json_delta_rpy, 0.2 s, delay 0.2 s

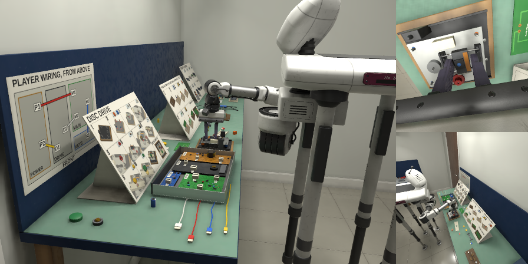R 516 -232 873, 0 0 -100, 100 8 0, 31. Base. Camera 285 1098 1312, 20 -93 -30, -97 -22 2

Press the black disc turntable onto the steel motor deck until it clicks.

{"arm": {"position": {"x": 1.1, "y": 6.8, "z": 24.8}, "grip": 0.36}}
